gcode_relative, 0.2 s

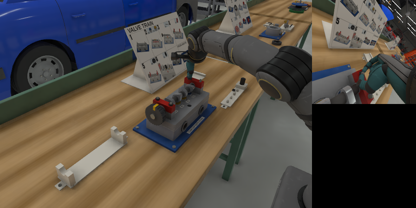R 590 -203 978, 0 0 -100, 51 -86 0, 3, tips 15 27 91, 16 48 92, 5 38 53. Base. Camera 228 527 1388, 48 -68 -56, -80 -59 3

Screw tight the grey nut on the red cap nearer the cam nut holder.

G91 G1 X-0.3 Y0.2 Z0.0 A0.2 B0.0 C-8.2 S0.0
